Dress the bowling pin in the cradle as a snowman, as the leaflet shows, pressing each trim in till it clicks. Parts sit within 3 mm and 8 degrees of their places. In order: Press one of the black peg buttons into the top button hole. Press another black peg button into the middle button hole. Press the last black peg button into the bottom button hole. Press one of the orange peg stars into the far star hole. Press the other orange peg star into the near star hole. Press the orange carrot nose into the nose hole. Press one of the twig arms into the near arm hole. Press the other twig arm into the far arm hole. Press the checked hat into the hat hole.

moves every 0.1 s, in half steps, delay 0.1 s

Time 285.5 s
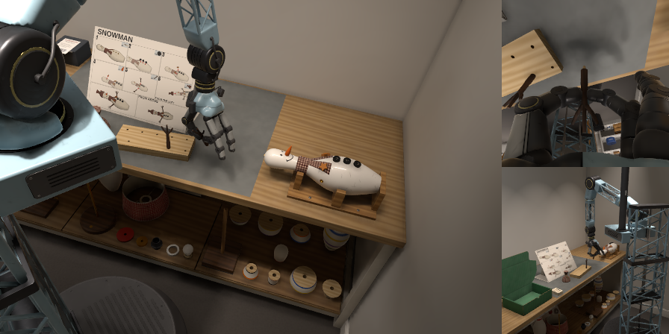C546 R478714476502599483582489445004t500483657i530594676m500511659r470599675e450534478

R569498454537504469500
R573500453537504469500e597500444
R577502453538502472500e603518444
R580506449539502474500e598536453
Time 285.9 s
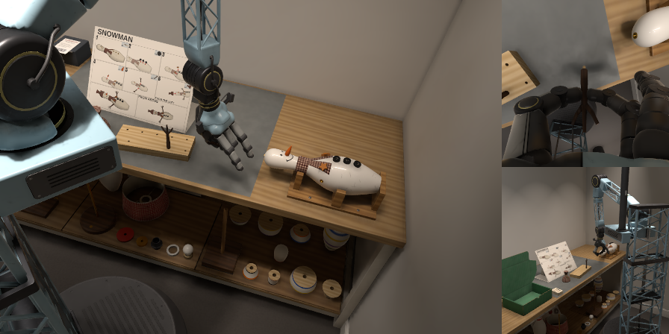C546 R493713467523597509578487439004t500483657i530594676m500511659r470599675e465530467

R588508445541502477500e591554461
R592510445542502479500e579570474
R592512445541500483500e576580477
R590512444537500488500e586578457
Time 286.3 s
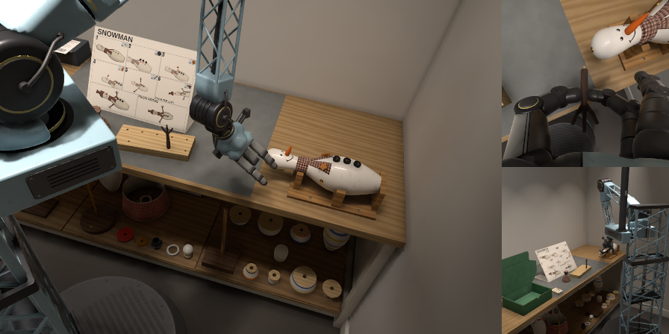C546 R512714457538586534576492435004t500483657i530594676m500511659r470599675e483540459

R590514446536500492500e602570427
R592514447533500495500e605562403
R593516449532498499500e601556391
R597516448531498501500e592554384
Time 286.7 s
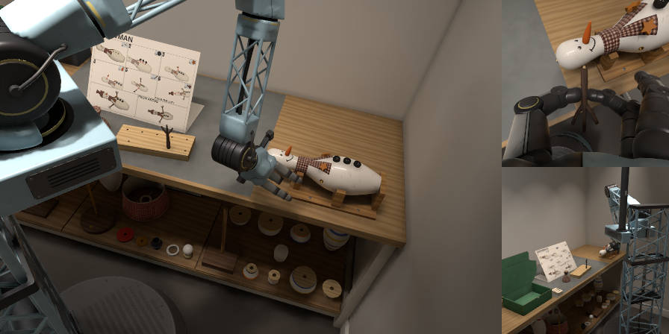C546 R530716447541574553576504435004t500483657i530594676m500511659r470599675e502553446

R600520447532498506500e583554381
R601524450531500509500e571556384
R598526455528500511500e558556394
R581526468522500509500e541552421
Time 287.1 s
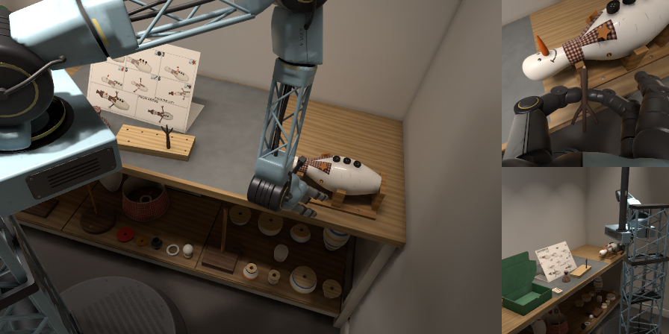C546 R548719438538564566576519438005t500483657i530594676m500511659r470599675e519563423

R558524482515500505500
R535518494508502502500
R519514500
R508508502
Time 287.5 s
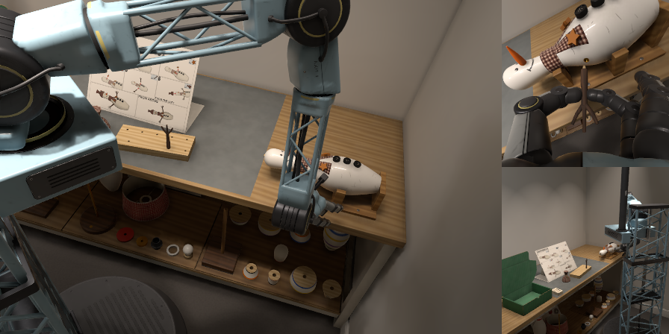C546 R561724434536557574574530440005t500483657i530594676m500511659r470599675e525572411

R504506501
hold
hold
hold
R506502508
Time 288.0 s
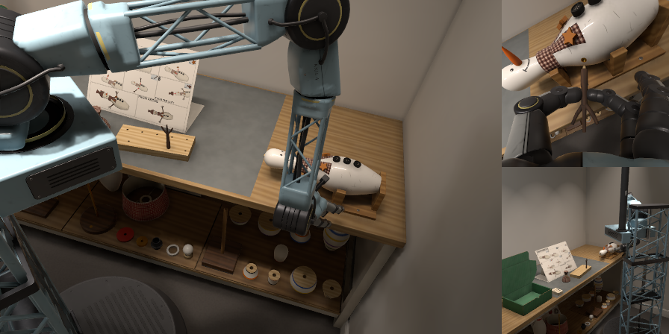C546 R562725434536557573574530440005t500483657i530594676m500511659r470599675e526573411

R512504516
R514502517501498498500
R510500514t500511495m500480487
R507500511500500500500
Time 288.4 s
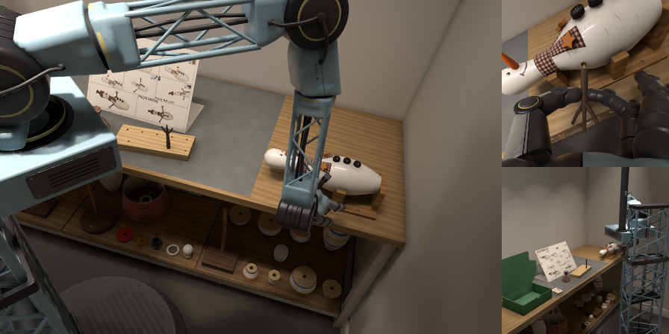C546 R564726437536557574575530441005t500483657i530594676m500511659r470599675e525574411

R505500510
hold
hold
hold
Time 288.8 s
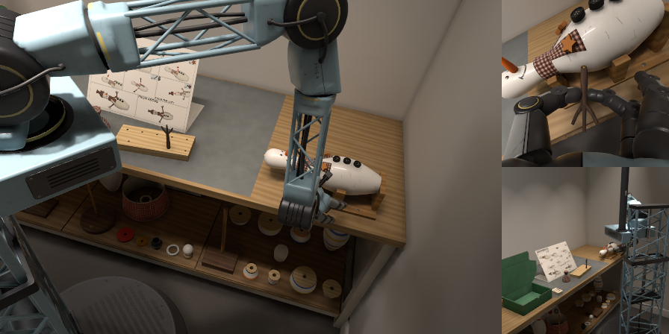C546 R565726438536557574575530441005t500483657i530594676m500511659r470599675e525574412

R495500494
R490500486
R486500479
R486500479e502500494
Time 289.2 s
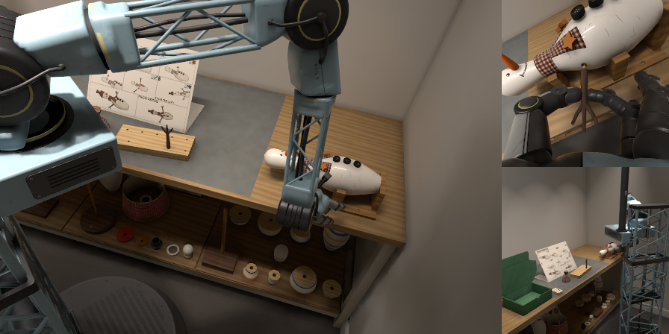C546 R564726437536557574575530440005t500483657i530594676m500511659r470599675e525574411

R490500486e501502498
Re500500500
hold
hold
R504498507
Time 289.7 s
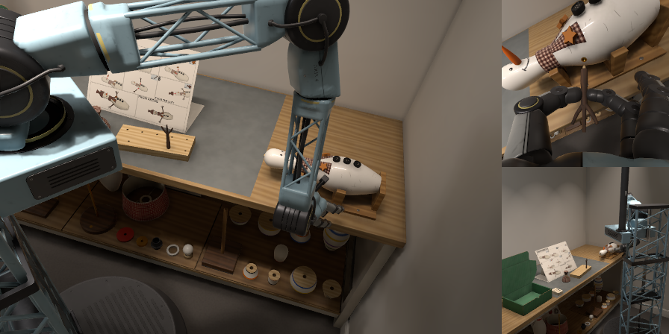C546 R562726434536557574575530440005t500483657i530594676m500511659r470599675e526574411

R508498515499498502500
R510498516
R509500511
R507500511
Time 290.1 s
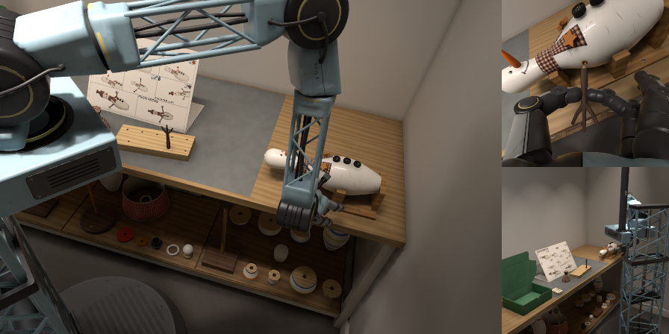C546 R563726437535558574575530441005t500483657i530594676m500511659r470599675e525574411

R505500510
hold
R501498502
hold
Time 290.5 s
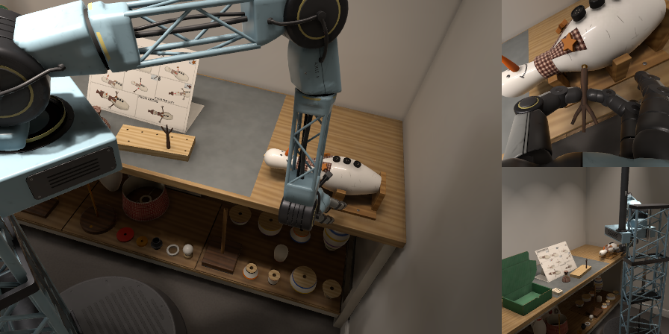C546 R565726438535558574575530441005t500483657i530594676m500511659r470599675e525574412

hold
R494500492
R488500484
R484500478e501500498
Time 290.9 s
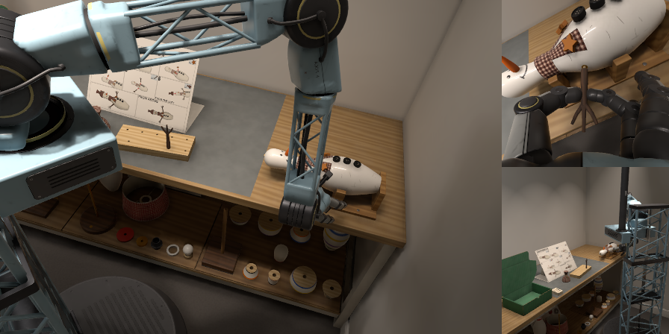C546 R564726438535558574575530441005t500483657i530594676m500511659r470599675e525573412

R486500479
R491500487
hold
hold
